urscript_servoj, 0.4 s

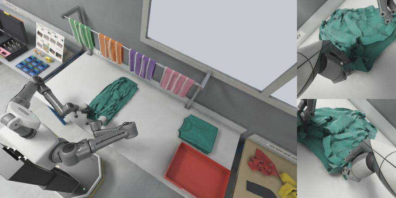R joints 72 45 -122 130 3 -71 121, 460 -88 19, 0 0 -100, 97 24 0, 0, tips 18 47 132, 24 62 135, 6 61 134, -11 57 132. L joints 53 51 -102 131 3 -74 101, 460 112 18, 1 0 -100, -97 23 -1, 0, tips 18 -47 132, 27 -63 135, 6 -63 134, -11 -59 132. Torso joints 760. Base. Camera 81 -645 1461, 50 20 -84, 52 -85 11
servoj([1.2645, 0.7806, -2.1334, 2.2663, 0.0594, -1.2365, 2.1126]) # right
rq_move(255) # right
set_thumb([0.018, 0.047, 0.132]) # right
set_index([0.024, 0.062, 0.135]) # right
set_middle([0.006, 0.061, 0.134]) # right
set_ring([-0.011, 0.057, 0.132]) # right
servoj([0.9266, 0.8946, -1.7785, 2.2864, 0.0449, -1.2880, 1.7631]) # left
rq_move(255) # left
set_thumb([0.018, -0.047, 0.132]) # left
set_index([0.027, -0.063, 0.135]) # left
set_middle([0.006, -0.063, 0.134]) # left
set_ring([-0.011, -0.059, 0.132]) # left
set_torso([0.760])
set_base([0.000, 0.000, 0.0000])

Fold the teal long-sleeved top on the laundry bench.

servoj([1.2676, 0.7859, -2.1299, 2.2732, 0.0568, -1.2434, 2.1102]) # right
set_thumb([0.022, 0.082, 0.112]) # right
set_index([0.021, 0.037, 0.124]) # right
set_middle([0.006, 0.049, 0.129]) # right
set_ring([-0.011, 0.056, 0.132]) # right
servoj([0.9327, 0.9002, -1.7731, 2.2939, 0.0547, -1.2887, 1.7573]) # left
set_thumb([0.022, -0.080, 0.112]) # left
set_index([0.021, -0.040, 0.125]) # left
set_middle([0.006, -0.052, 0.129]) # left
set_ring([-0.011, -0.058, 0.132]) # left
set_base([0.000, 0.000, 0.0001])
